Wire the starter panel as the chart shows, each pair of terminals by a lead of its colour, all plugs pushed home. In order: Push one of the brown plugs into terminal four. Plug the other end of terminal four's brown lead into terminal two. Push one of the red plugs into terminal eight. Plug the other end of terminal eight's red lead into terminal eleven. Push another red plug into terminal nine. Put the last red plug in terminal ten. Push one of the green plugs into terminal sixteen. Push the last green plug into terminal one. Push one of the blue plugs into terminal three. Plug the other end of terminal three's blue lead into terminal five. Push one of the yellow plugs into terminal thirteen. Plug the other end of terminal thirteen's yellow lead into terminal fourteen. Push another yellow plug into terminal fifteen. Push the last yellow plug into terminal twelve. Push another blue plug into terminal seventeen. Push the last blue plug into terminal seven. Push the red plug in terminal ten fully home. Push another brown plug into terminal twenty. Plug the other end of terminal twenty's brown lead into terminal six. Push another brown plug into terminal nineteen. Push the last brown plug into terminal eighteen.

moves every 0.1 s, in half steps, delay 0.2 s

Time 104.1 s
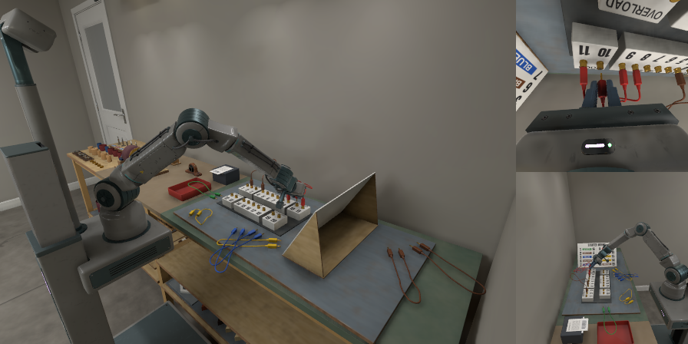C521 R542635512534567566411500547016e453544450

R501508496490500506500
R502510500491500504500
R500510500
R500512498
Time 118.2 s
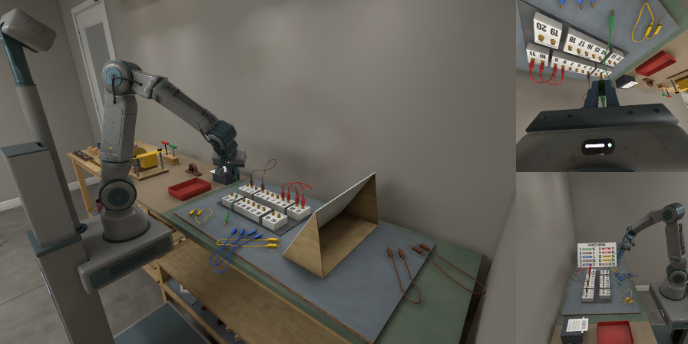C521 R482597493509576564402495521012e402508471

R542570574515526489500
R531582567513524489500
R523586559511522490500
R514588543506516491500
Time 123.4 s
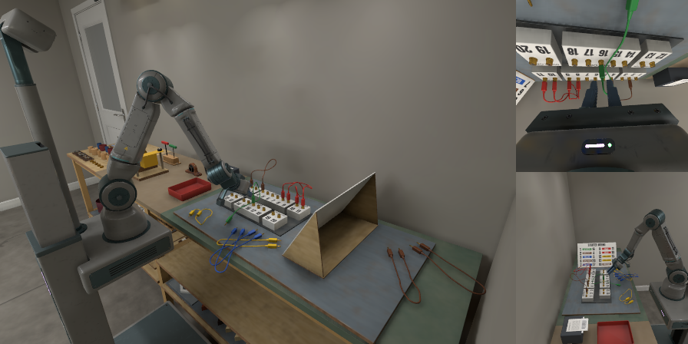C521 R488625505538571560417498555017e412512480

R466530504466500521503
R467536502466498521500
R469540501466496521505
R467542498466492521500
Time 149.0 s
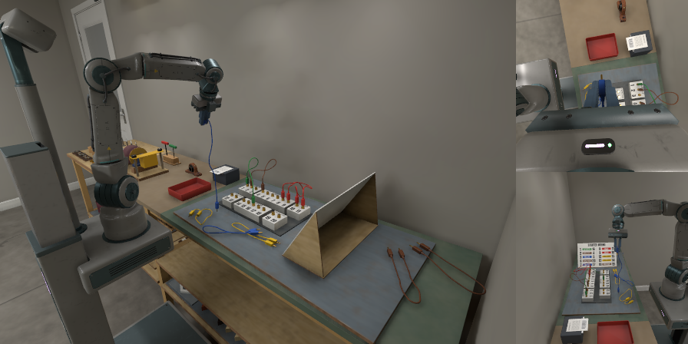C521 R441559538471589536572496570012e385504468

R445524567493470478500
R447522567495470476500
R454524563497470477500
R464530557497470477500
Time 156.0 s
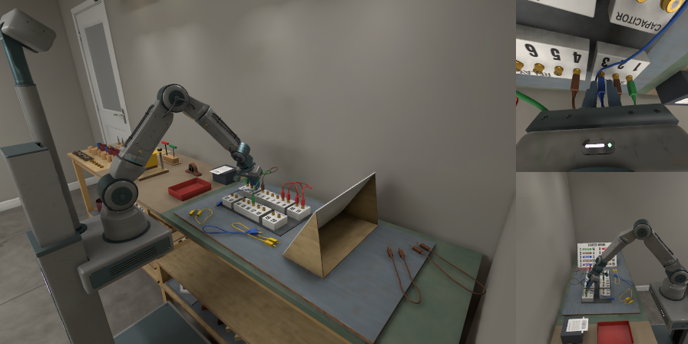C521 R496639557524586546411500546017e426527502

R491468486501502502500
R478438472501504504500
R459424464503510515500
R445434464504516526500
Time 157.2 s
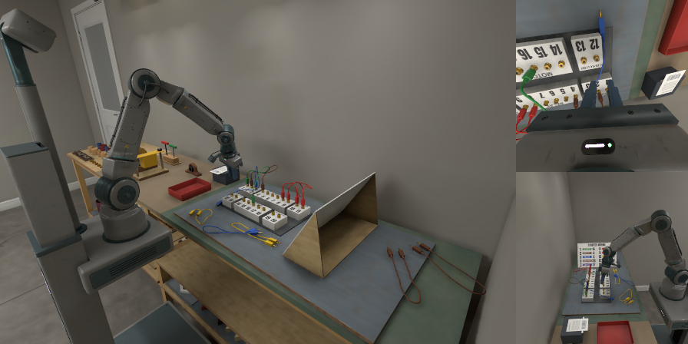C521 R468625543502597526432482572020e403514498

R458546486467510519500
R464546485469510519500
R468546488471510520500
R472542487475508519504
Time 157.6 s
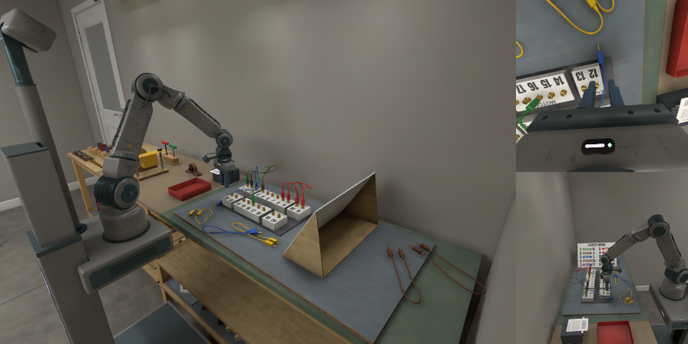C521 R458635540490600502440492579023e403520510

R480532491480508514500
R487522495486506509500
R493514496492502506500
R497510497495502505500
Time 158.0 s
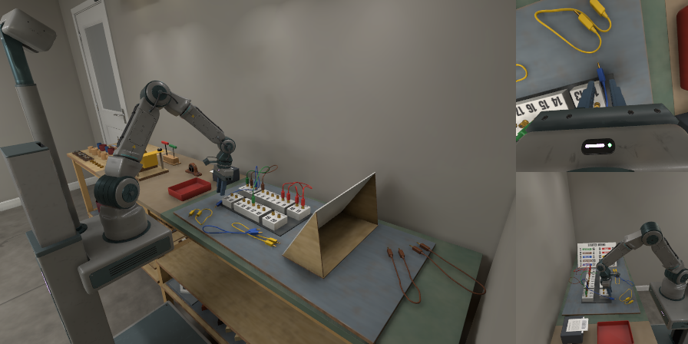C521 R454642538480597488445499583027e405527518

R499506498
R498504500498500501500
R498502500
hold
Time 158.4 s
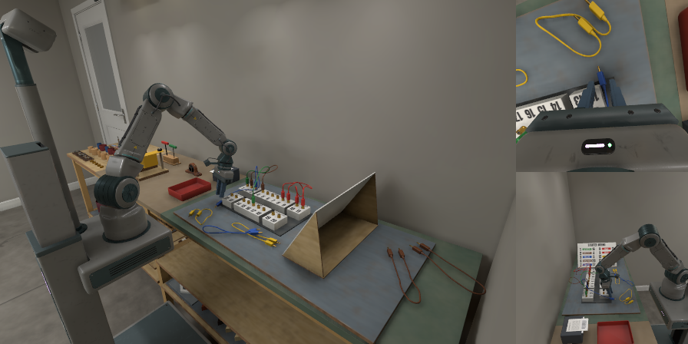C521 R453644538477596485445500584027e406528520

hold
R492522492
R485544486500500502500
R484548488
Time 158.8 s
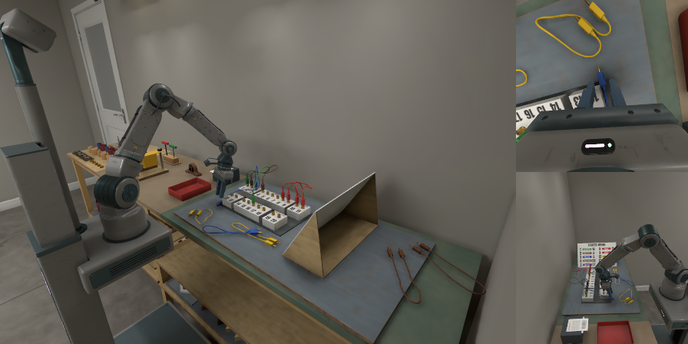C521 R452646537477596485445500584027e406529521

R490538491
R495522497e501512513
R498512500
hold
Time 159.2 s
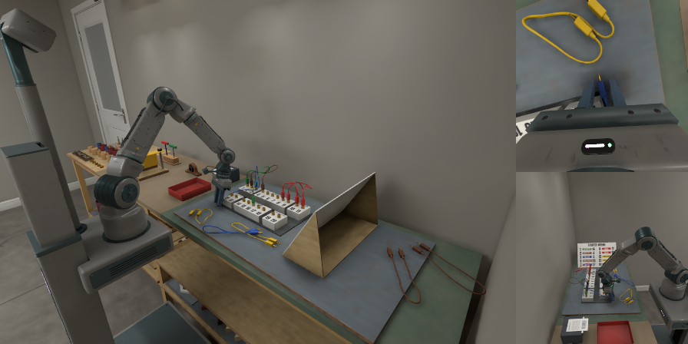C521 R450654535476596485445500584027e408532523

hold
hold
hold
R500500500500500500473
hold
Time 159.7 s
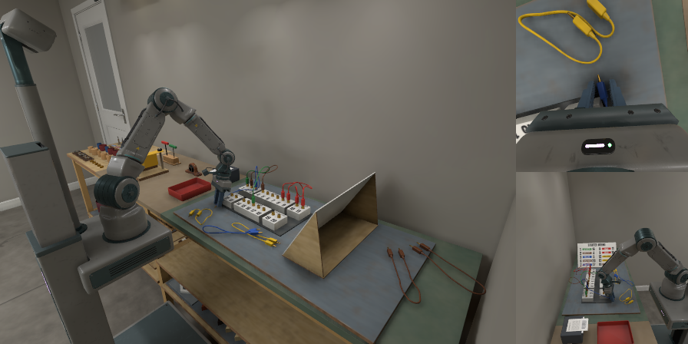C521 R450654535476596485445500584027e408532524

hold
hold
hold
hold
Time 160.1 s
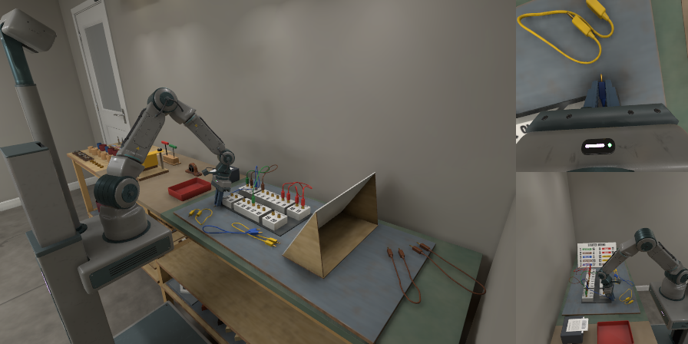C521 R450654536476596485445500584012e408532524

R507468498501500496500
R515436499502502492500
R535424500505504481500
R557432501505506470500
R564440507506508466500
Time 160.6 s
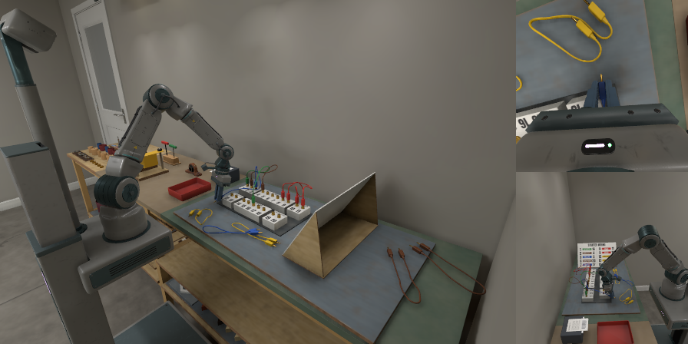C521 R453644536483598487446502584012e404527519

R566444510506508465500
R566446508506510465500
R566448508506510465500
R566448508505510464500
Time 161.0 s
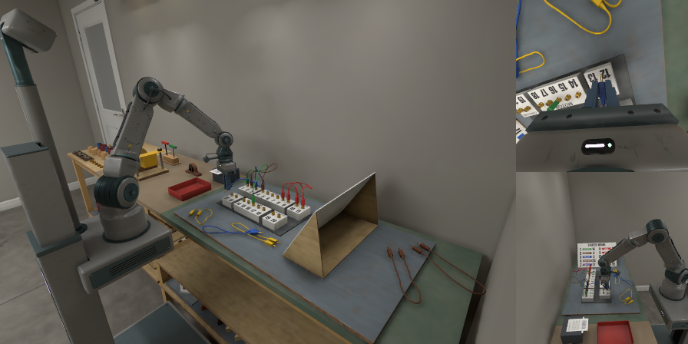C521 R467632537507599492453510588012e398521514

R566450508505510462500
R566456508509508463500
R564464507511506464500
R563474505514504466500
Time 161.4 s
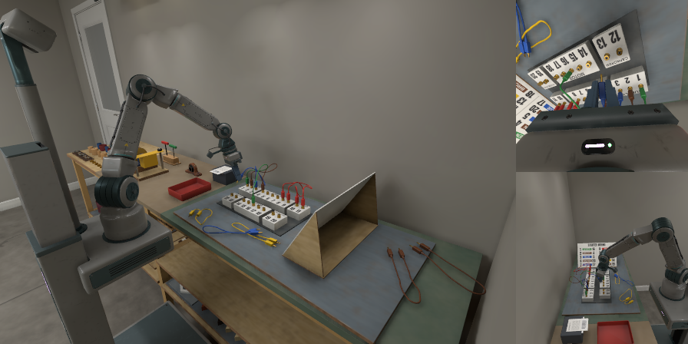C521 R481622539532595495463517591012e393520513

R560482508518500467500
R560492506520496468500
R556500507522494470500
R551506508523490473500
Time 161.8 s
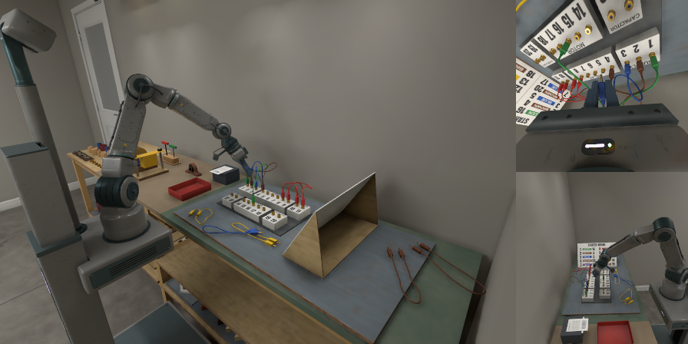C521 R494618541554584506467514594012e393519513

R548510507525486473500
R546516505523486475500
R544520506523486475500
R533538508519486480500
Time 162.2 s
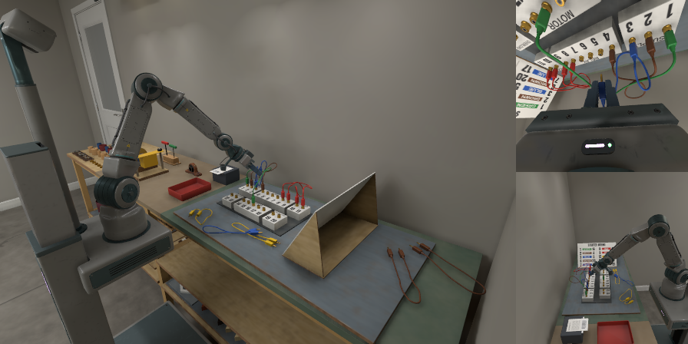C521 R505620542568569524462505592012e406518504

R523556506514490485500
R511556505508494492500
R503546503
R500530498
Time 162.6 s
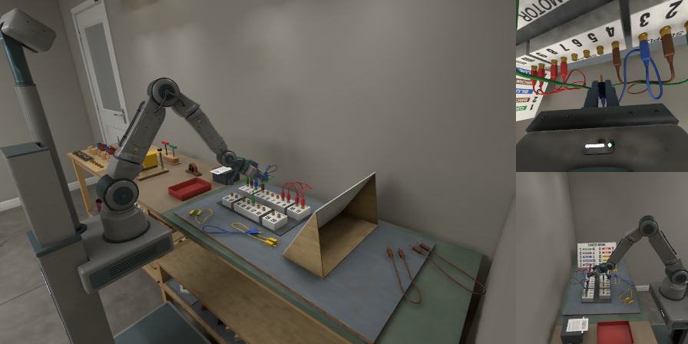C521 R510630543573558536456500590012e421523501

R500520500
R500514502
R500508500
R500504500
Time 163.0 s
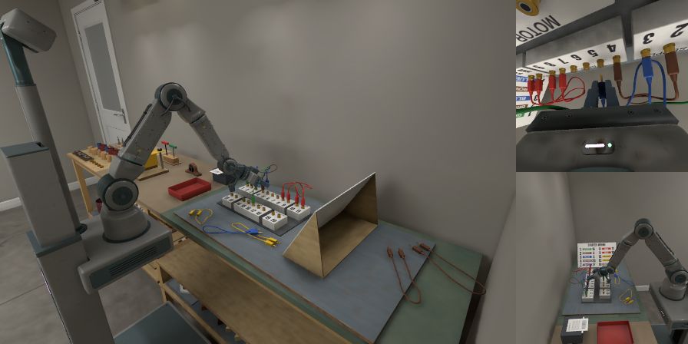C521 R510635543573558536456500590012e424526502

R500502500
R500502500
hold
hold
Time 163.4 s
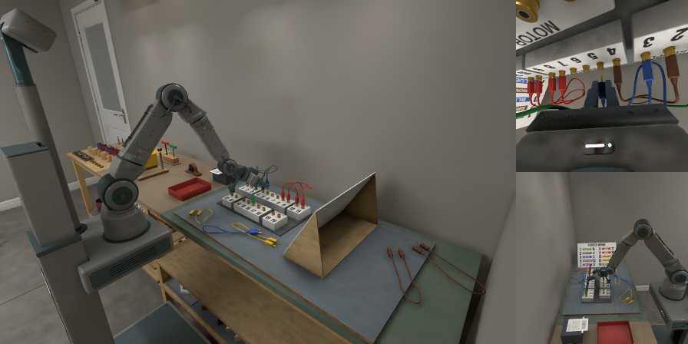C521 R510635543573558536456500590012e424526503

R500504500
R500510500
R502512500
R502512499
R500512500
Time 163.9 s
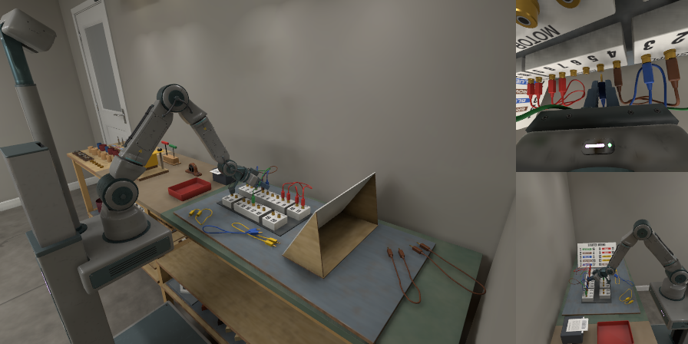C521 R511637543573558536456500590012e425528503

R500512500
hold
hold
hold
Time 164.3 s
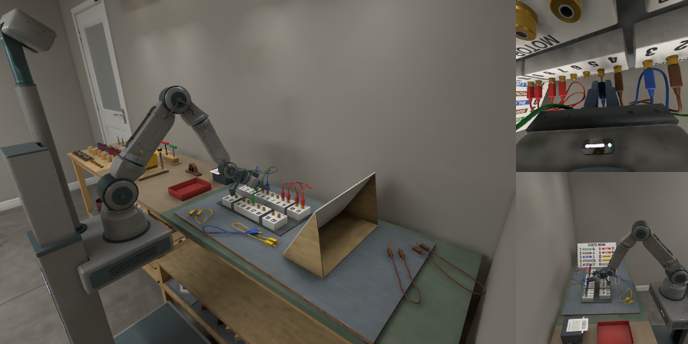C521 R511639543573558536456500590012e427529504

hold
R500514500
R500522500
R500528500
R500528500
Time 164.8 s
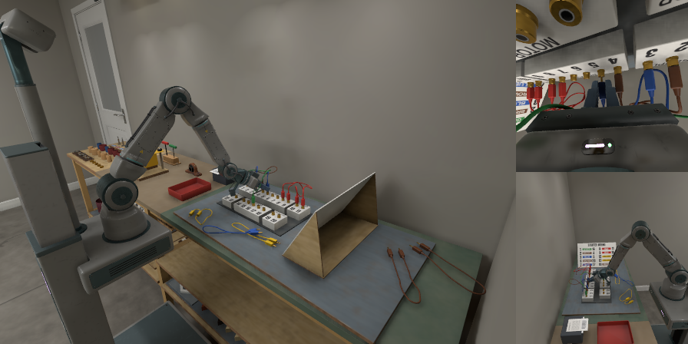C521 R511640543573557536456500590012e427530505

R500530500
R500530500
R500526500
R500524500
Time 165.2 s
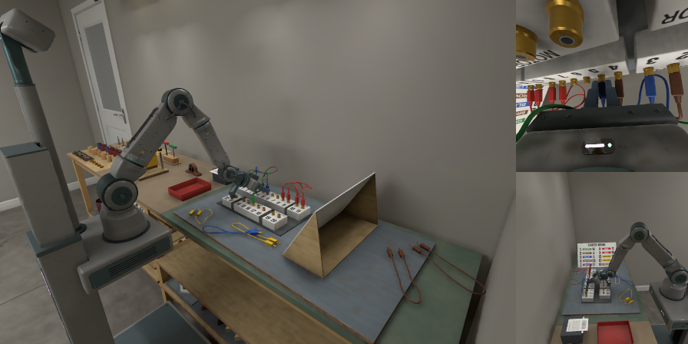C521 R511641543574556537456500590012e429531506

R500512500
R500500500
R500496500
hold
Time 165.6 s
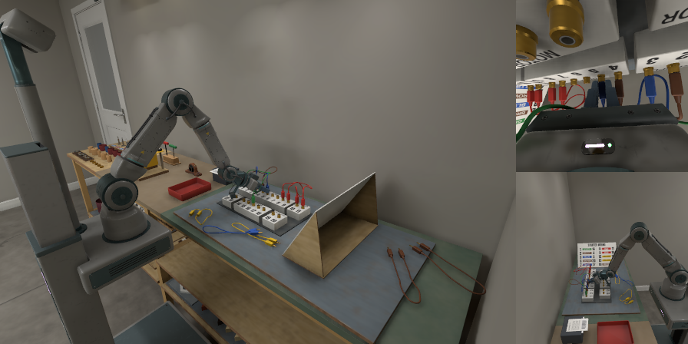C521 R511641543573557536456500590012e428530505

hold
R500496500500500500510
R500496500500500500505
hold
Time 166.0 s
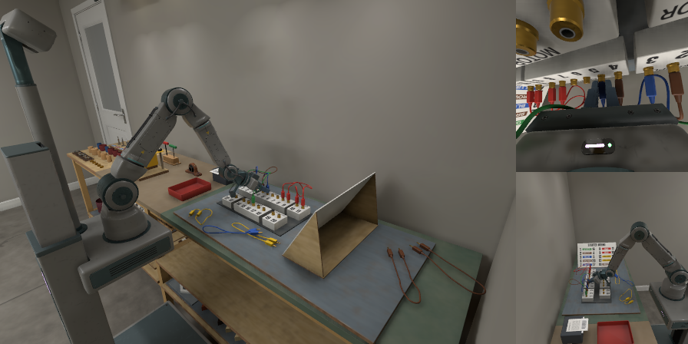C521 R511641543573558536456500590022e428530505

hold
hold
hold
R480472489500500502500
R463444481496500507500
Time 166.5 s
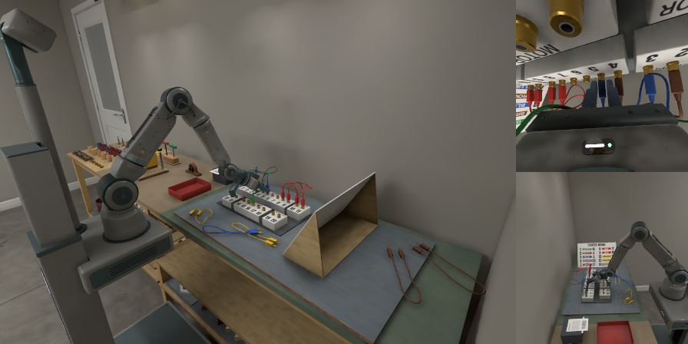C521 R511641543573558536456500590017e428530505

R465426483491500519500
R481426491487500528500
R493432496484500533500
R493438496483500535500
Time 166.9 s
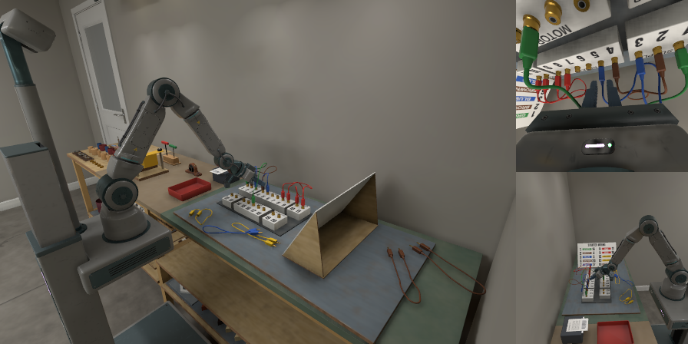C521 R505627540565568533455500590017e416519496

R493450496483500535500
R495462497483500535500
R493470496481500535500
R493472496481500535500
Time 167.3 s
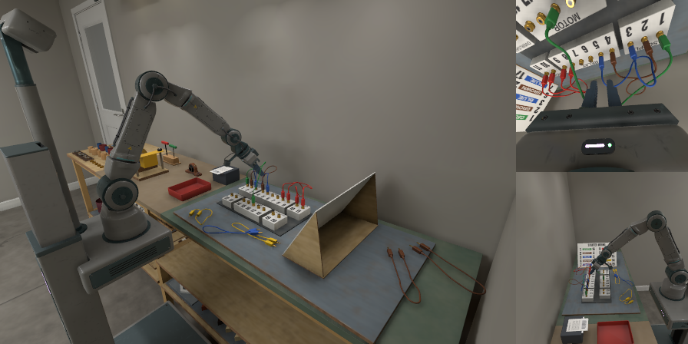C521 R503616540546586523455500589017e412515491

R491472496484500533500
R491472496484500533500
R491472496483500535500
R493470496483500535500
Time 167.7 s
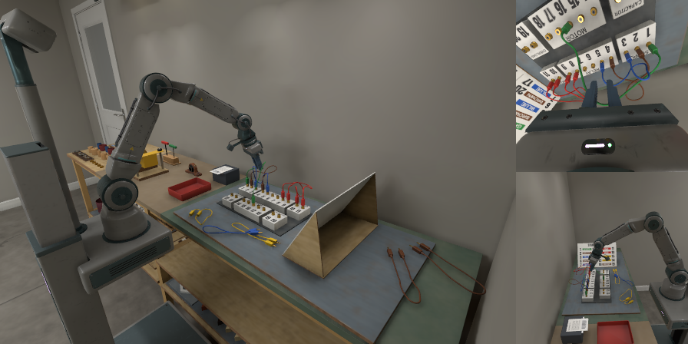C521 R502610539523597512455500589017e417518493

R493474494485500529500
R493480496489500522500
R494488499493500513500
hold
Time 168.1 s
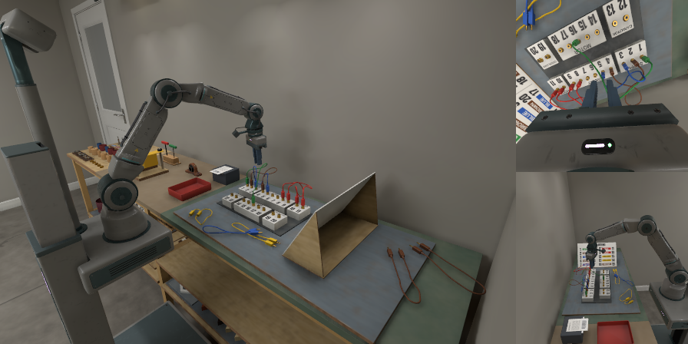C521 R500604538502600501455500589017e423523497

hold
hold
B496500500
B485500500
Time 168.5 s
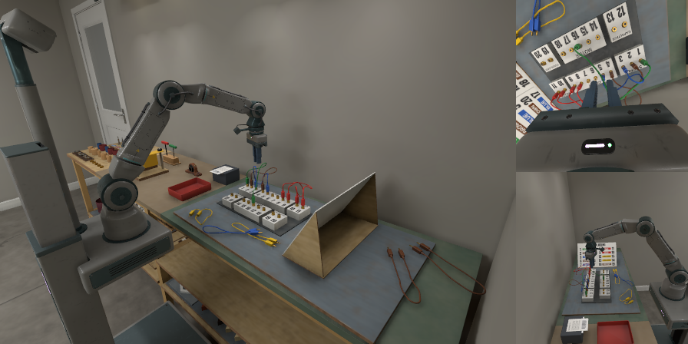C521 R500604538500600500455500589017e424524497

B469500501
B456500501
B453500502
B459500501
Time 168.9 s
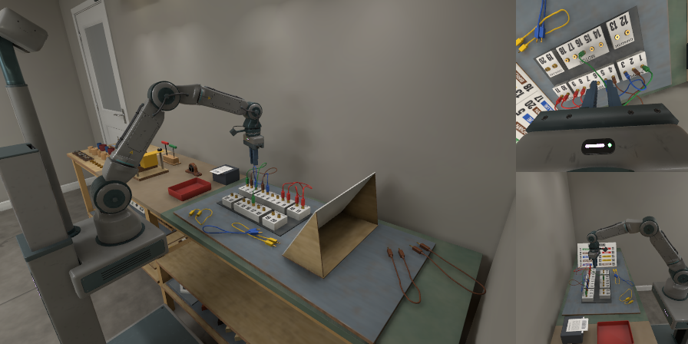C521 R492604530500600500455500589017e416524489

B474500501
hold
hold
hold
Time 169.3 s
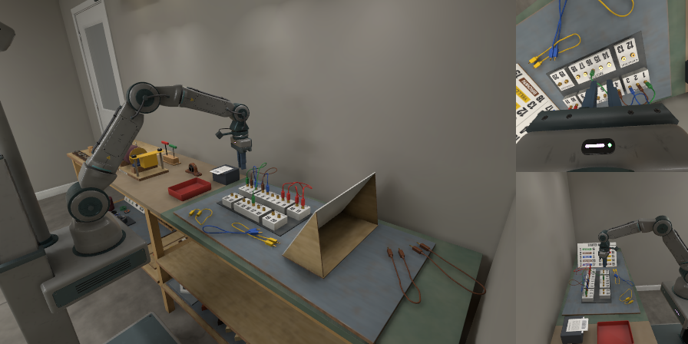C521 R483603521501600500455500589017e408523480

hold
R499498498
hold
hold
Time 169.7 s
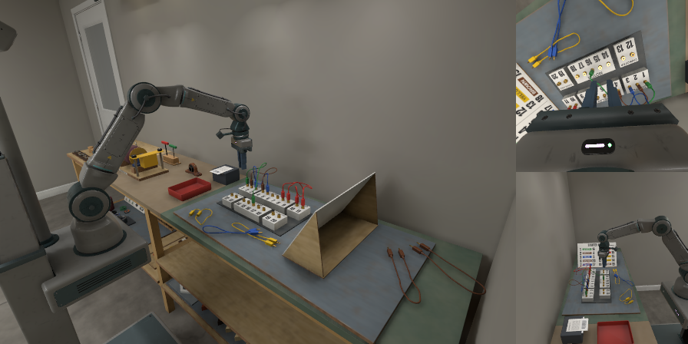C521 R484604522501600500455500589017e408523481

hold
R478514522499488506500
R453528540495478511500
R432538541490474518500
R421536528485474521503
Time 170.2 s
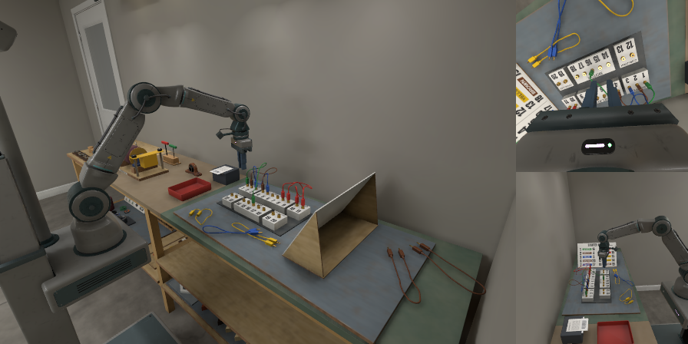C521 R481606524498600499450500587017e408524483

R414536516482474522500
R409534509480476522500
R408532505478478523500
R413532502476478521500
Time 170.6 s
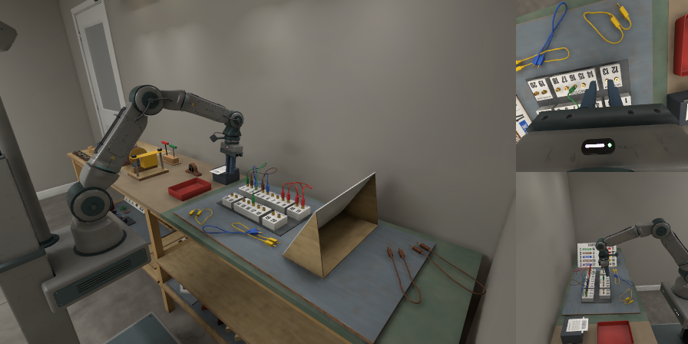C521 R464614530484598486435500576020e407526488

R420536497476478521500
R425538496477478519500
R433540496477476519500
R439542496475474517500
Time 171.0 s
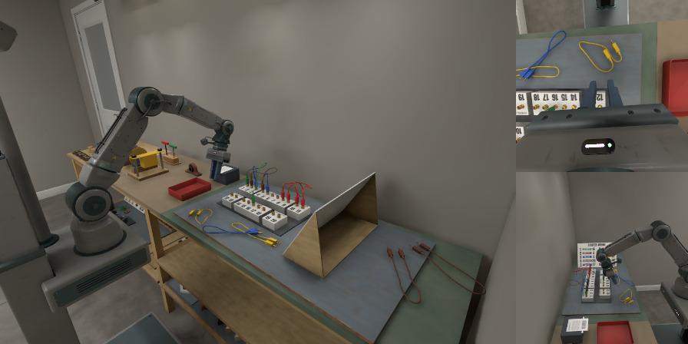C521 R446621529474590466423501564020e405529494

R448546494476474515500
R454548493476474515500
R461550493476472513500
R466552494479472511500
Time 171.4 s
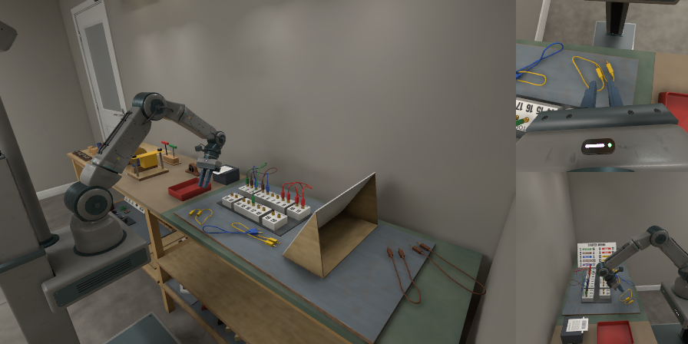C521 R433630528472580446412502548020e404536503

R473550493479474509500
R481546493482476508500
R487538495486482505500
R491528496489486504500
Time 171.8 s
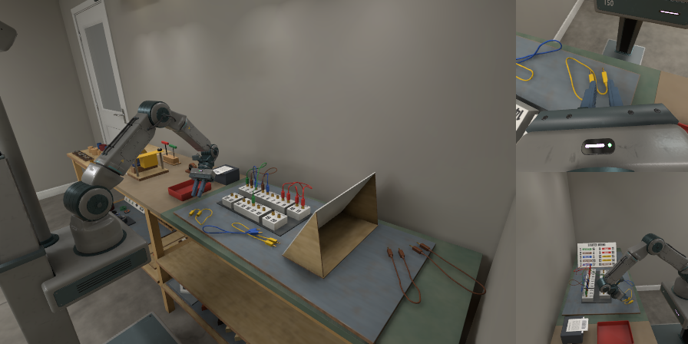C521 R427641527479567429404501529020e404545513

R495516497493490502500
R496510499496494501500
R499506498
R500506498498498500500
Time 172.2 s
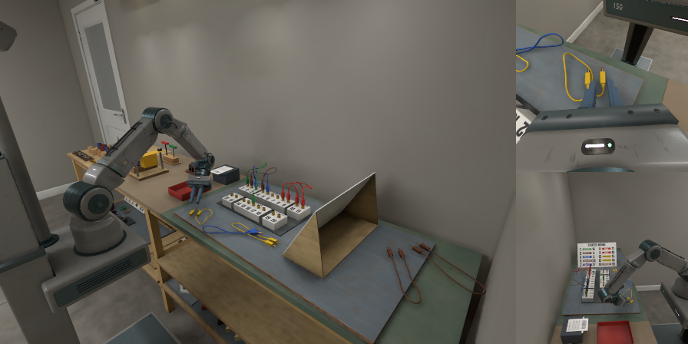C521 R425647526484562423402500520020e403549516

hold
hold
hold
R495514478500504500500
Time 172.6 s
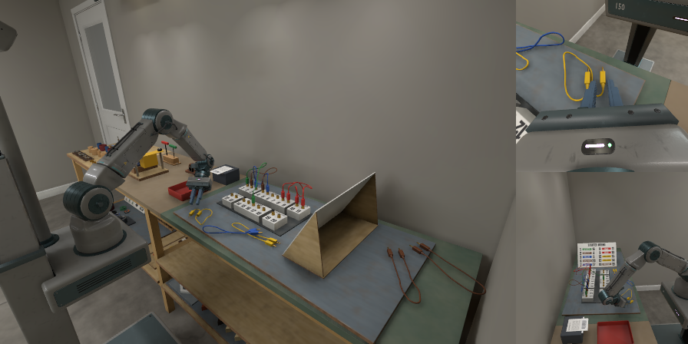C521 R425648526485561422402500519020e403550517

R491528459500508500500
R490530454
R491524467
R496518483
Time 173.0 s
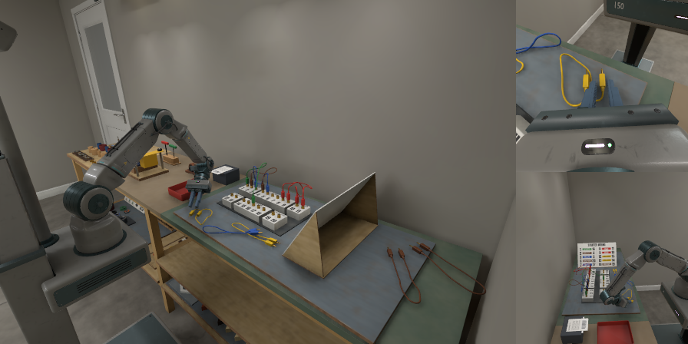C521 R424651520483560422402500522020e404549516

R499512494
R500506500
R500504500
hold
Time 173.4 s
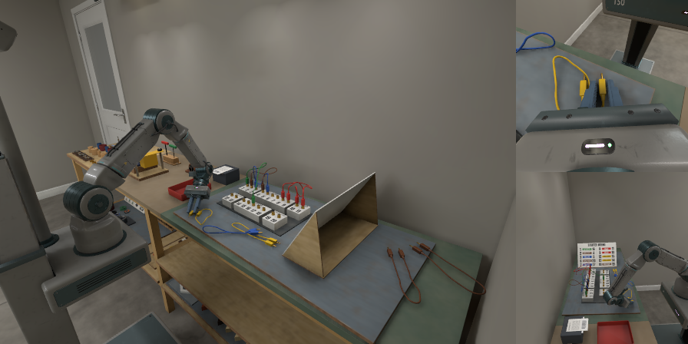C521 R423654517482560422402500522020e405550516

R500504500
R500504500502502500480
hold
hold
hold
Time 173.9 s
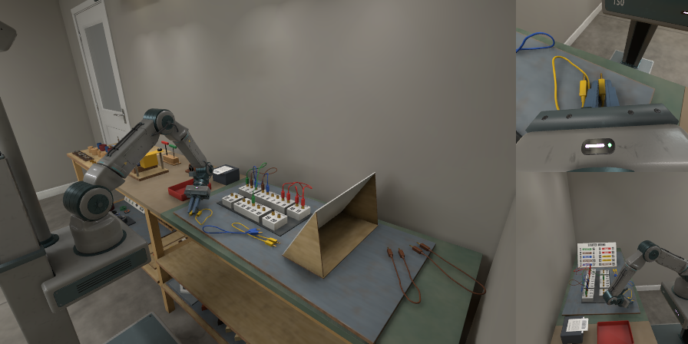C521 R423654517481561423403500523012e405550516

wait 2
R503476503506502499500
R507450504515506497500
R514448503524512495500
R517466506529516492500
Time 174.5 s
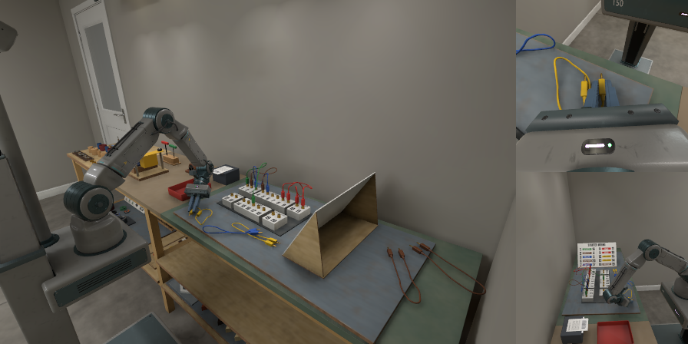C521 R424650518481564426403500525012e404545512

R520480509530518493500
R520484509533518491500
R521488507533518489500
R522490509533518489500
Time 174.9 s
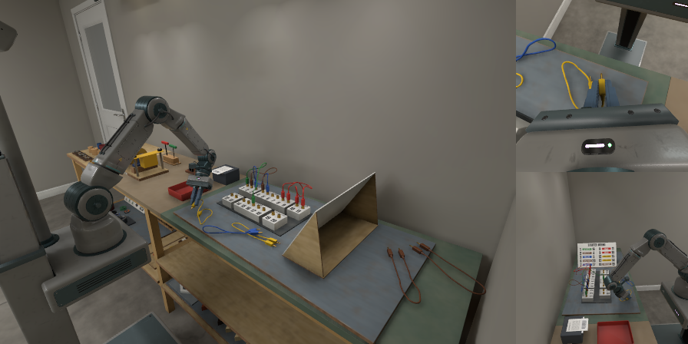C521 R428644519477580445407498537012e404534502

R524488510531518489500
R526488510532518487500
R526486510532516485500
R530484511530516485500
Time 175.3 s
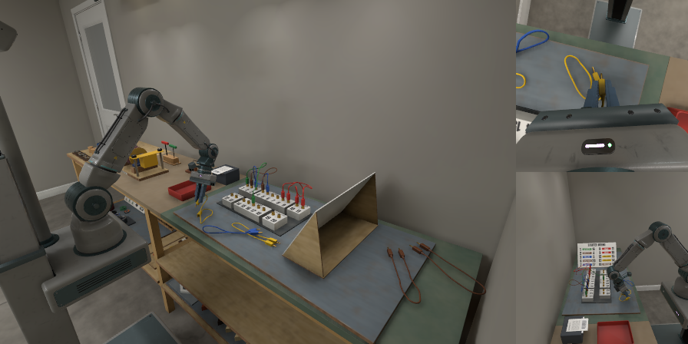C521 R433641521478592469412495548012e403526492

R532482512531514483500
R536482515531514483500
R537480515529514480500
R541478516530512478500
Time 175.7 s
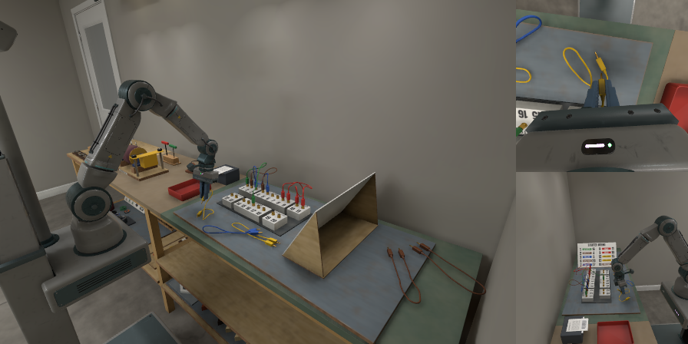C521 R440638524488599493417494556012e401520482

R545474517528512476500
R549472518528512476500
R553472519526510475500
R558468522525508473500
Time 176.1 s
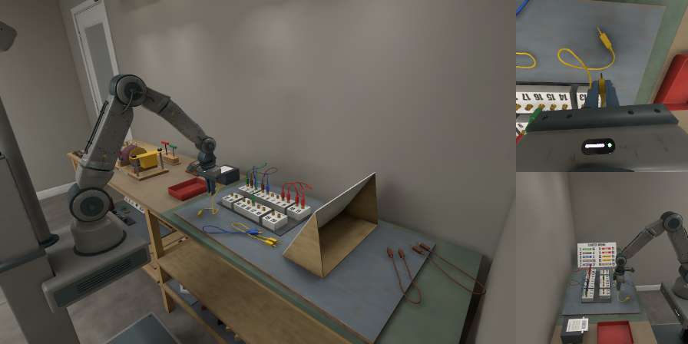C521 R449632528504599514422495562012e397516475

R558466522525510473500
R558466522525510473500
R559468520525510471500
R557476520523510471500
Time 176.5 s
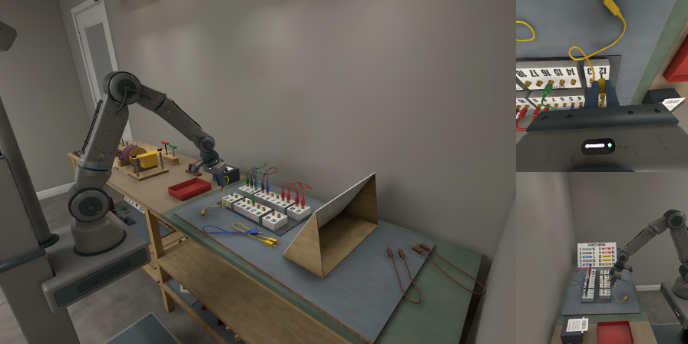C521 R462625532524592531426497567012e396514471

R548504516520508476500
R536532513514506483500
R521544507509504490500
R505540503
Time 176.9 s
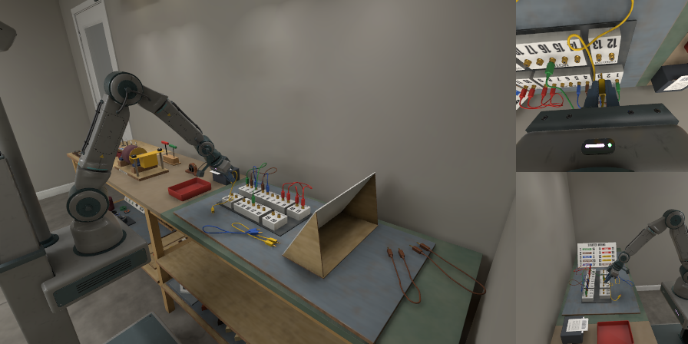C521 R472626536542581542430500571012e401516470

R500528500
R500520500
R500514500
R500508500
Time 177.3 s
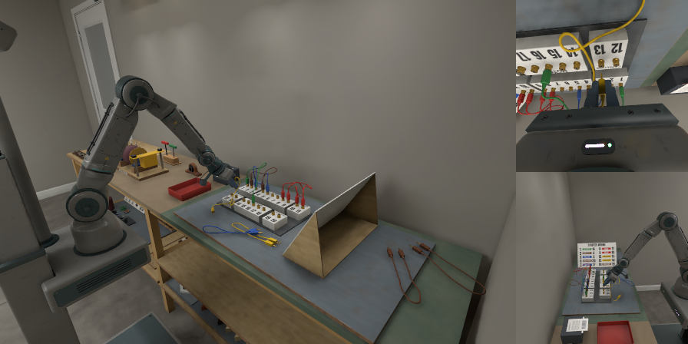C521 R473632536543579542430500572012e406519471

R500504500
hold
hold
hold
